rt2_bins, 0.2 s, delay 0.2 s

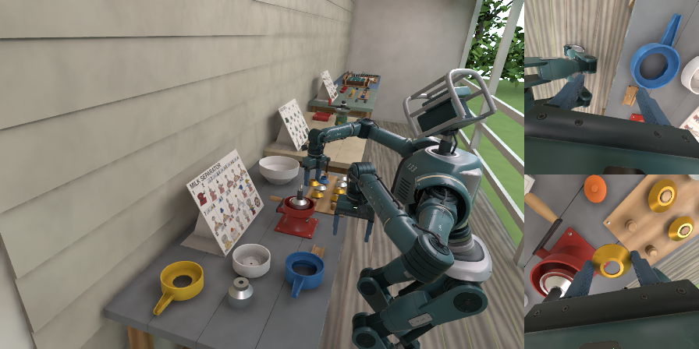R 490 -135 876, 0 -1 -100, -49 -87 0, 61. L 273 302 921, 1 -1 -100, 100 2 0, 85. Base. Camera 245 1236 1497, 30 -86 -40, -94 -35 4

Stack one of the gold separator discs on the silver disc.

0 132 161 145 128 128 128 129 128 128 128 128 128 128 59 128 128 128
